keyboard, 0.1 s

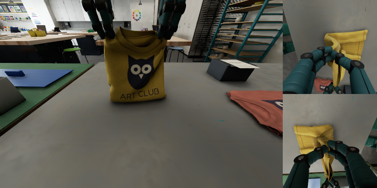R 58 8 281, -6 99 -11, 12 -11 -99, 0, tips 0 -11 144, 12 2 146, -12 1 146. L -83 5 270, 5 99 -11, 5 11 99, 0, tips 0 9 145, 12 -2 146, -12 0 147. Base. Head 0 35. Camera 199, 0 57 82, 100 0 0

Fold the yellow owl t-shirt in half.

R> a1 f6 w11 L> a1 f6 w10
